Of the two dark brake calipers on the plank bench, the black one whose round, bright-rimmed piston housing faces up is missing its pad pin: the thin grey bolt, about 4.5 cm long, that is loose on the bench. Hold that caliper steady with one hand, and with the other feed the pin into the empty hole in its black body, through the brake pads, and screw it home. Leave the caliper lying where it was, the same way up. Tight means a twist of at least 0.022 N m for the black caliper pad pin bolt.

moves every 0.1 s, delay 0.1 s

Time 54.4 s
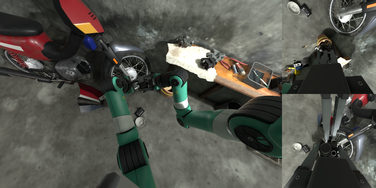C569 R497634318439574527488458590061e558629266 L492630316532583546470463588010e492588232

L501500500521555529500
L501500500521555529500
L501500500521555530500
L500500500520551528500
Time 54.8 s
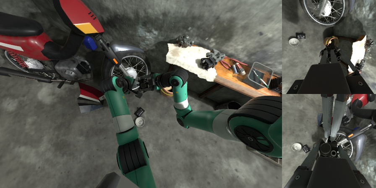C569 R497634318438574527488458590061e558629266 L492630316532583545555444563010e492587232

L500500500514535519500
L500500500507517509500
hold
hold
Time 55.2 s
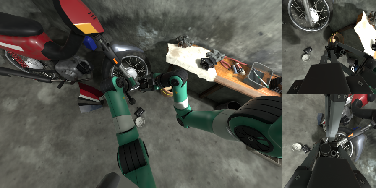C569 R497634318438574527488458590061e558629266 L492630316532583546579450535010e492588232

hold
L501500500500500499507
hold
hold
L499500501
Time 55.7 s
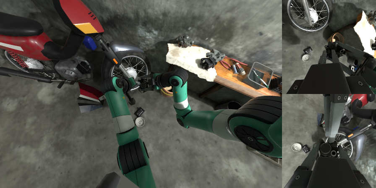C569 R497634318438574527488458590061e558629266 L492630315533583546579449534017e492588232

L499499500495490495500
L499498500488471485500
L500497499482455476500
L500497499479448471500
